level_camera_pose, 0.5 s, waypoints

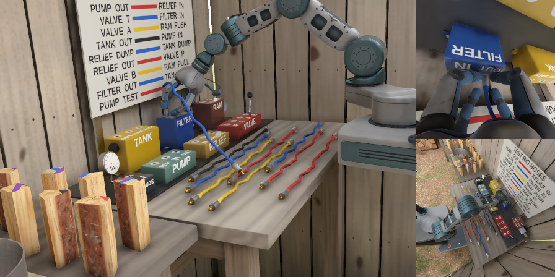R -147 303 1587, -64 77 3, -63 -50 -60, 35, tips 0 -26 157, 25 0 157, 0 28 158, -28 0 158. Base. Camera 445, -2 26 97, 100 7 0
R463576647436577503437450440035t500500500i500500500m500500500r500500500 B500500500

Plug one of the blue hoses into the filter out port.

R465574647436577503437450440037m500501500r501500500
